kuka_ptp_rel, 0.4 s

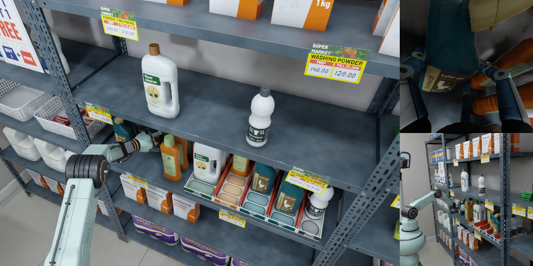R joints -25 62 68 68 -46 42, 787 201 109, 90 -29 -31, -29 -95 4, 74, tips 0 -82 143, 17 17 148, -25 15 146. Torso joints 313. Base. Camera -39 -378 1071, 66 30 -69, 41 -91 0

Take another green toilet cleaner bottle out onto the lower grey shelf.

PTP_REL {A1 0.00, A2 0.13, A3 -0.23, A4 0.09, A5 0.04, A6 -0.13}
GRIP(97.2)
SET_thumb({thumb_x 0.0, thumb_y -39.8, thumb_z -9.9})
SET_index({index_x 18.3, index_y 31.7, index_z 8.5})
SET_middle({middle_x -16.6, middle_y 24.9, middle_z 4.1})
